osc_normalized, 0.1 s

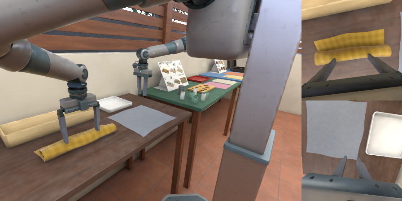R 563 -159 108, 0 1 -100, 100 0 0, 39. L 447 336 55, 0 0 -100, -2 -100 0, 128. Base. Camera -155 619 430, 60 -73 -33, -76 -65 4

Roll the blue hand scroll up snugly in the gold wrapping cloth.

[0.000, 0.000, 0.000, 0.000, 0.000, 0.000, 0.39, 0.076, -0.002, 0.000, 0.000, 0.000, 0.000, -1.00, 0.000, 0.000, 0.000]
